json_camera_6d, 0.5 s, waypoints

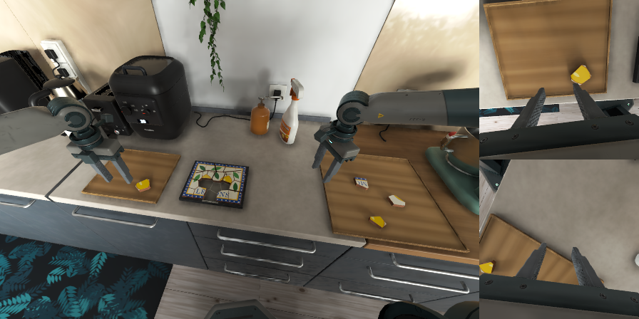R 293 45 668, 0 69 72, -28 -70 66, 57. L -421 66 648, 0 69 72, 100 6 -6, 63. Base. Head -6 46. Camera 586, 0 -69 -72
{"right": {"position": [0.293, 0.045, 0.668], "rotation": [-0.960, 0.199, -0.196, -0.279, -0.696, 0.662], "gripper": 0.057}, "left": {"position": [-0.421, 0.066, 0.648], "rotation": [0.082, -0.719, 0.690, 0.997, 0.060, -0.056], "gripper": 0.063}, "base": [0.000, 0.000, 0.000], "head": [-0.104, 0.803]}

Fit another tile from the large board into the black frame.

{"right": {"position": [0.442, 0.060, 0.672], "rotation": [-0.993, -0.085, 0.080, 0.116, -0.720, 0.684], "gripper": 0.057}, "left": {"position": [-0.421, 0.066, 0.648], "rotation": [0.082, -0.719, 0.690, 0.997, 0.060, -0.055], "gripper": 0.063}, "base": [0.000, 0.000, 0.000], "head": [-0.101, 0.803]}
